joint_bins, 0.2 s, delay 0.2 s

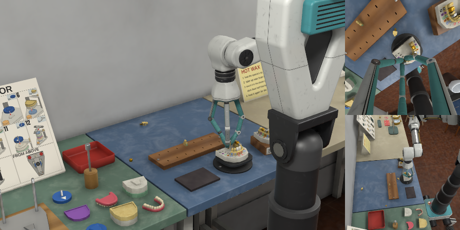R joints 67 45 -101 127 63 -81 -116, 386 -121 83, -6 -2 -100, -92 -39 7, 6, tips 0 -3 198, 12 5 199, -11 6 199. Torso joints 513. Base. Camera -753 878 869, 74 -52 -42, -58 -82 -1

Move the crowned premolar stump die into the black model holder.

127 128 128 126 128 129 126 0 128 128 128 128 128 128 128 128 128 128 128 128 128
